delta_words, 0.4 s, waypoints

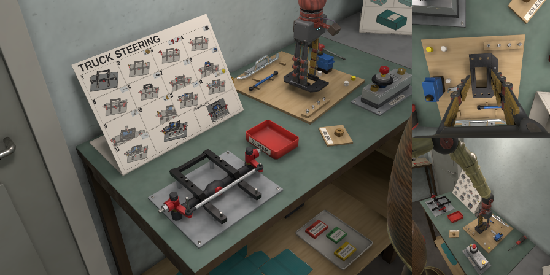R 259 671 1164, 0 100 0, -71 0 -70, 51. Base. Camera 1621, -4 61 79, 100 7 0

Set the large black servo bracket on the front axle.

R left 18 up 79 near 25 ccw 5 close 9 B500500500
